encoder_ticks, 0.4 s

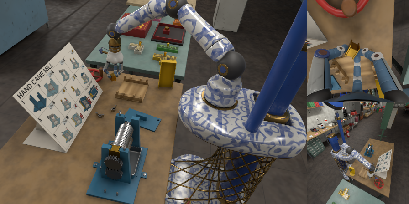R joints 37 60 32 74 -33 55 139, 599 -183 62, 0 1 -100, -74 -67 0, 15, tips 0 -34 146, 6 0 145, -6 1 145. Torso joints 573. Base. Camera 247 861 807, 9 -76 -65, -98 -19 8
2470,2731,2409,2893,1669,2676,3626,15,0,-34,146,6,0,145,-6,1,145,573,0,0,2048

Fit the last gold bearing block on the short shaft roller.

2488,2502,2417,3254,1636,2412,3706,13,0,-12,137,-7,-14,133,8,-14,132,573,0,0,2048
